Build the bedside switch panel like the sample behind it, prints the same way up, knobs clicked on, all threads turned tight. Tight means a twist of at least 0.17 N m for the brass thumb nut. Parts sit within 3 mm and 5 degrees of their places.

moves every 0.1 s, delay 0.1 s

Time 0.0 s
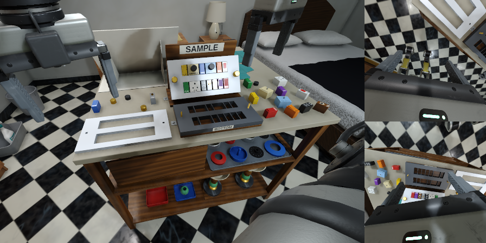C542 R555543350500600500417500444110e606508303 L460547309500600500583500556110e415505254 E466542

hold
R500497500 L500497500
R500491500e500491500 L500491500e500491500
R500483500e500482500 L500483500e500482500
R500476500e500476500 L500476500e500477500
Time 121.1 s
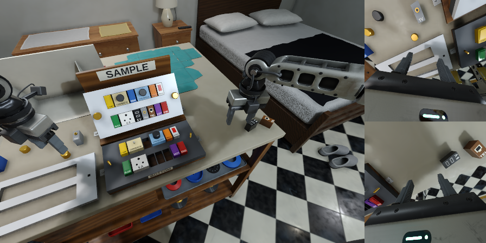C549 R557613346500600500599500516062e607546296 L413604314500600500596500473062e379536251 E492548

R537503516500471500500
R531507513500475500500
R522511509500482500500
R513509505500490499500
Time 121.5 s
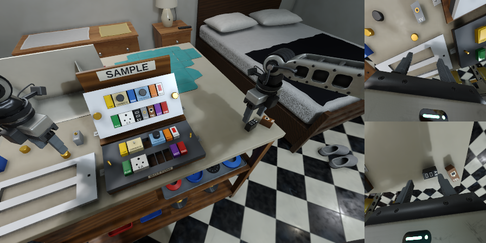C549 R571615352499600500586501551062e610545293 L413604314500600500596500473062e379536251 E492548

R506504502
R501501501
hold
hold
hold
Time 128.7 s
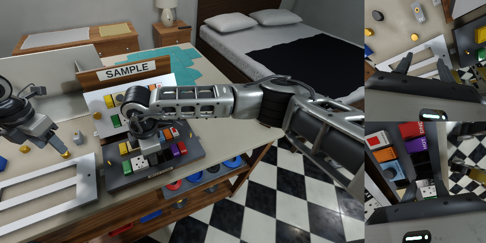C549 R482617314500600500538500407043e554558310 L413604314500600500596500473062e379536251 E492548

R500480500
R499484500
hold
hold
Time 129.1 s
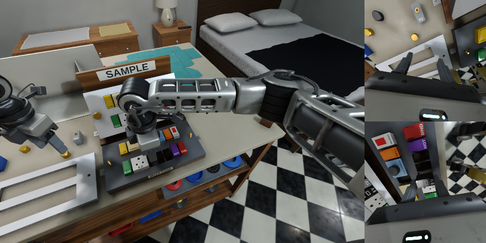C549 R482612315500600500537500407043e554556311 L413604314500600500596500473062e379536251 E492548

R500500500
hold
R500502500
R500505500
R500506500
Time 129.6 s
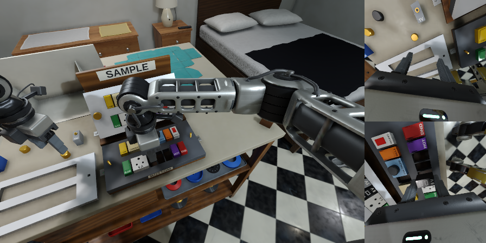C549 R481612314500600500537500407043e554556311 L413604314500600500596500473062e379536251 E492548

R499506500
R500506500
R500506500
R500506500
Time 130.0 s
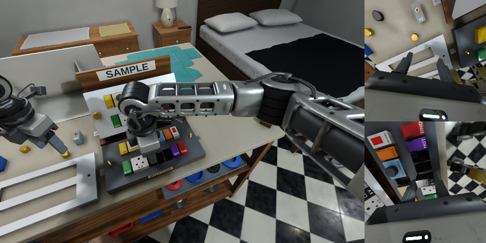C549 R481615314500600500538500407043e553557311 L413604314500600500596500473062e379536251 E492548

R500506500
R500506500
R500506501
R500506500
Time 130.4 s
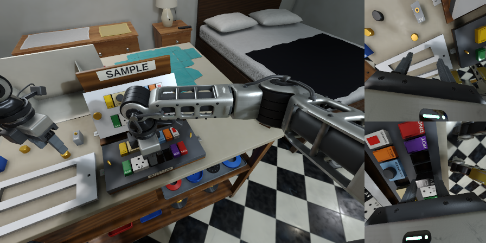C549 R481618314500600500537500407043e553558310 L413604314500600500596500473062e379536251 E492548

R501506500
R500506500
R500506500
R500506500
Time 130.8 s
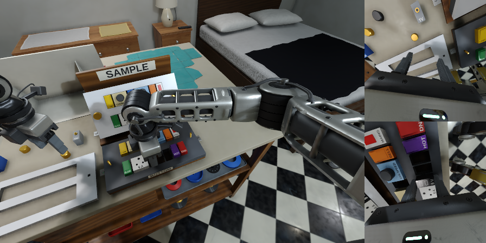C549 R481620314500600500538500407043e553559310 L413604314500600500596500473062e379536251 E492548

R500505500
R501504500
hold
R500501501
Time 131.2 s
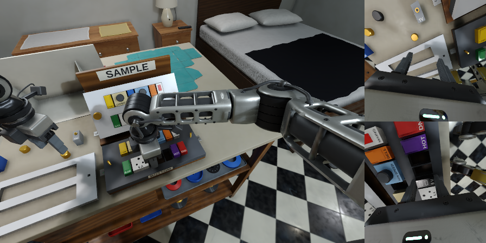C549 R481622314500600500538500407043e553560310 L413604314500600500596500473062e379536251 E492548

hold
hold
R501500500500500500519
hold
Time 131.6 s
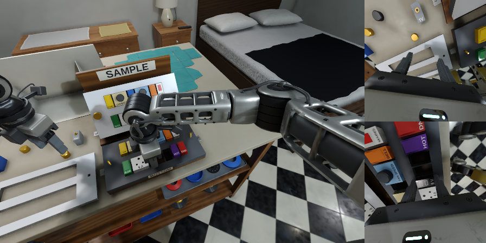C549 R481622314500600500538500407043e553560310 L413604314500600500596500473062e379536251 E492548

hold
hold
R501495501
R506483503
R517476507500499500500
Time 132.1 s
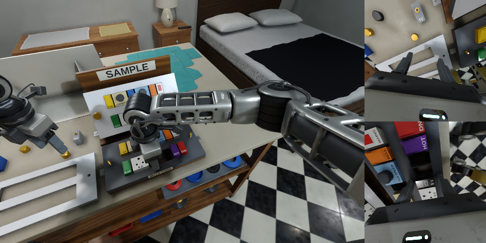C549 R482622315500600500538500407062e553560310 L413604314500600500596500473062e379536251 E492548

R533478513500496500500
R547486519500494500500
R553494521500493500500
R554499521500492500500
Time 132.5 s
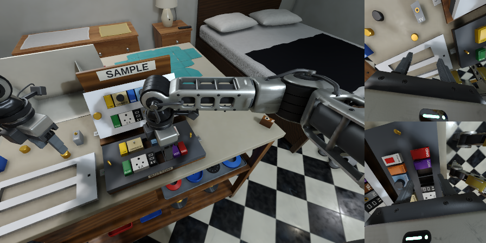C549 R494613320500600500542500409062e566555311 L413604314500600500596500473062e379536251 E492548

R553500521500492500500
R554500522500492499500
R554500522500492499500
R554500522500493500500
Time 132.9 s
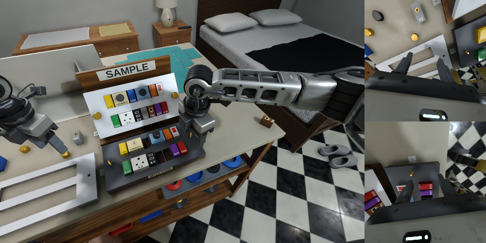C549 R517613329500600500552500415062e586552307 L413604314500600500596500473062e379536251 E492548

R554500522500493500500
R554500521500492500500
R553500521500492500500e527489484
R554500522500493499500
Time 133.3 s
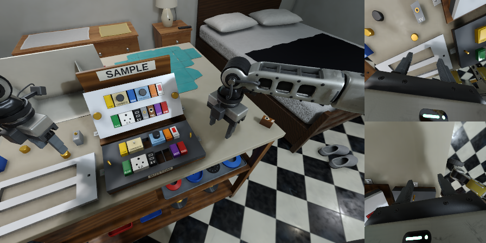C549 R540613338499600500561500421062e602549300 L413604314500600500596500473062e379536251 E492548

R554500522500493499500
R554500521500492500500
R553500522500492500500
R553501522500492500500
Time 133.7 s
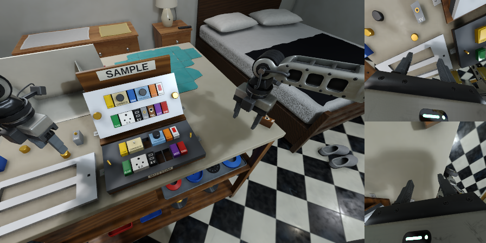C549 R563613347500600500570500428062e611546293 L413604314500600500596500473062e379536251 E492548

R553503522500492499500
R548506519501493499500
R535510513501495500500
R520511508500497500500
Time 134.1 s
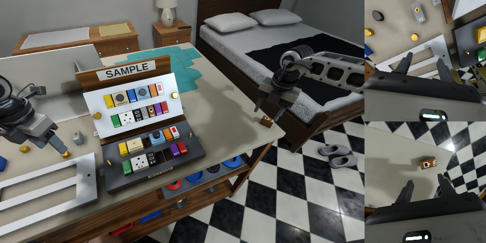C549 R585614355500600500577500436062e613545290 L413604314500600500596500473062e379536251 E492548

R508507504
R501502501
hold
hold
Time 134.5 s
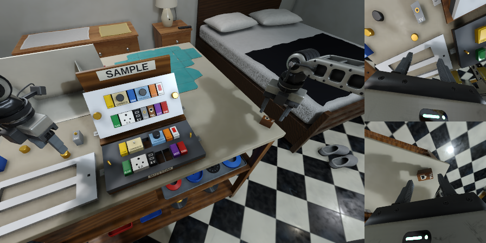C549 R591617357500600500579500438062e613546291 L413604314500600500596500473062e379536251 E492548

R500509501
R500517501501500499500
R500520500
R500516500
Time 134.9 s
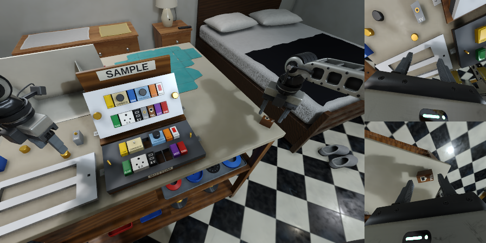C549 R591620358500600500579500438062e612548291 L413604314500600500596500473062e379536251 E492548

R500510500
hold
R500500500
hold
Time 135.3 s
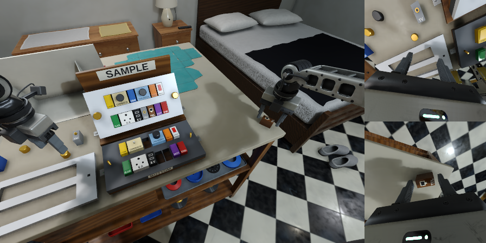C549 R591625358501600501579500438062e611550291 L413604314500600500596500473062e379536251 E492548

R500500500500500500460
R500500500500500500460
R500500500500500500460
R500500500500500500490
R500498500500500500490
R500487500500500500490
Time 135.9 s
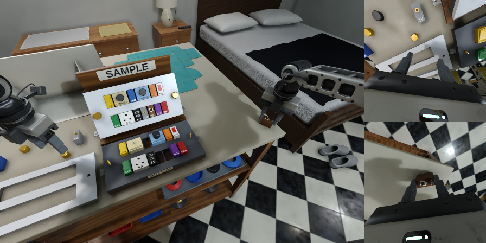C549 R591625358501600501579500438043e611550291 L413604314500600500596500473062e379536251 E492548

R498473499
R491460496500503501500
R481456492500506501500
R466466487500507500500e502486501
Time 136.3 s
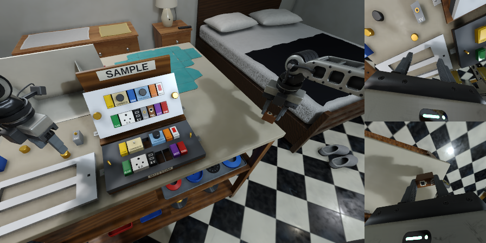C549 R589615357500600501578500437043e614546290 L413604314500600500596500473062e379536251 E492548

R454481482499508500500
R448493479499508500500
R447498479499508500500
R447500478499507501500
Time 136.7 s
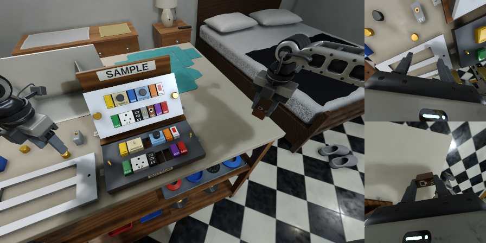C549 R572605350501600501570500429043e613543291 L413604314500600500596500473062e379536251 E492548

R447500479500507501500
R447500479500508500500
R446500479500508500500
R446500479500508501500e473503519
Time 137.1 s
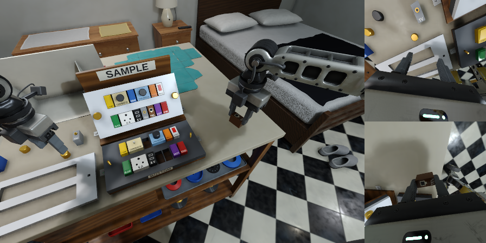C549 R549605341500600500562500422043e606545297 L413604314500600500596500473062e379536251 E492548

R447500478500508501500
R447500478500508500500
R447500478499508500500
R447500479499508501500
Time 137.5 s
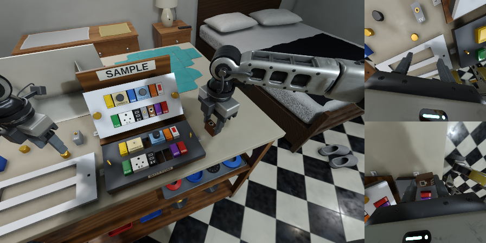C549 R526605332500600501553501415043e593547305 L413604314500600500596500473062e379536251 E492548

R447501479500508501500
R447504479500507500500
R450509480500507500500
R464516486500505501500
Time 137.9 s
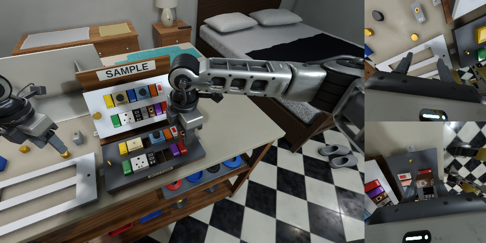C549 R504605323500600500543500410043e575550311 L413604314500600500596500473062e379536251 E492548

R480520492500503501500
R493514497
R498505499
hold
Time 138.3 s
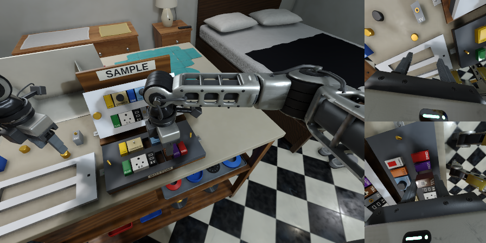C549 R493612319500600500538500407043e565554312 L413604314500600500596500473062e379536251 E492548

hold
hold
R501502501
R501504501500499500500
R501506501
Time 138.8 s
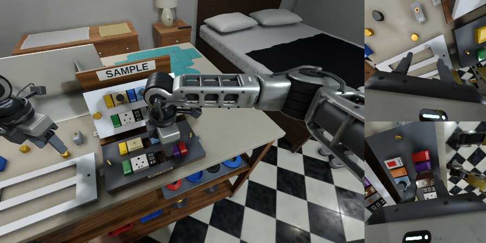C549 R493613319499600500538500408043e565554312 L413604314500600500596500473062e379536251 E492548

R500506500
R500506500
R500506500
R500506500
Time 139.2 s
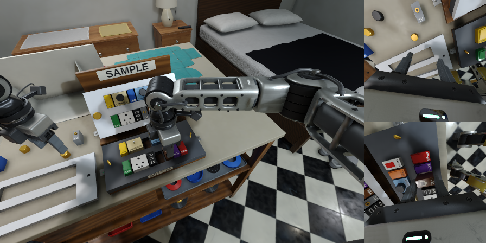C549 R493615319499600500539500408043e565555311 L413604314500600500596500473062e379536251 E492548

R500506500
R500505500
R500505500
R500506500
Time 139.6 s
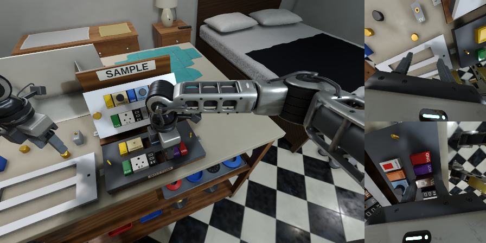C549 R493617319499600500539500408043e565557311 L413604314500600500596500473062e379536251 E492548

R500506500
R500506500
R500506500
R500506500
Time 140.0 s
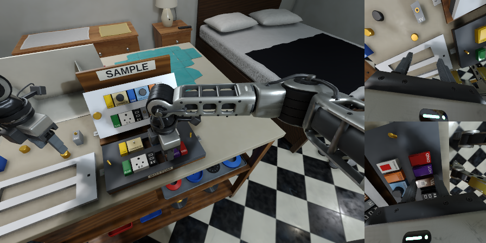C549 R493620319499600500539500408043e565558311 L413604314500600500596500473062e379536251 E492548

R500506500
R501504500
hold
hold
